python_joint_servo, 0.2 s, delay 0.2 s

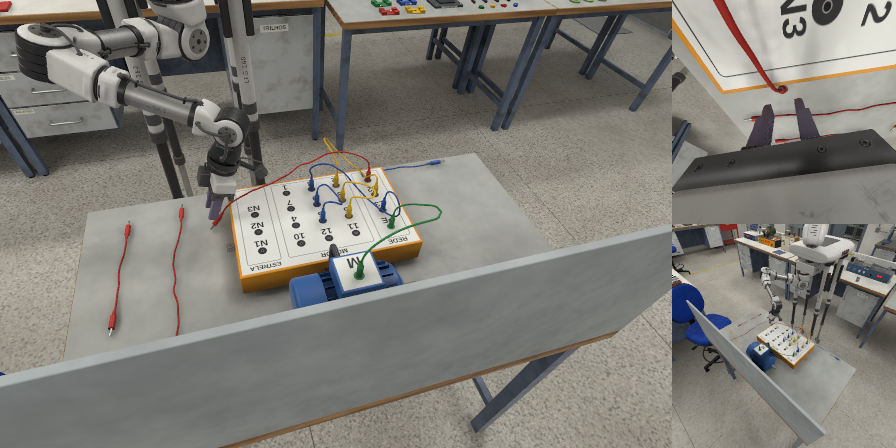R joints 48 106 -101 120 90 -91 -25, 664 -3 63, 3 -34 -94, 100 8 0, 30. Torso joints 606. Base. Camera 1361 56 746, -63 23 -74, 29 96 5
arm.servo_j([0.839, 1.843, -1.771, 2.086, 1.566, -1.580, -0.433])
arm.gripper.move(0.030)
torso.move(0.606)
base.move(0.000, 0.000, 0.000)

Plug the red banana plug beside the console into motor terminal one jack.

arm.servo_j([0.931, 1.778, -1.734, 2.090, 1.563, -1.490, -0.550])
arm.gripper.move(0.024)
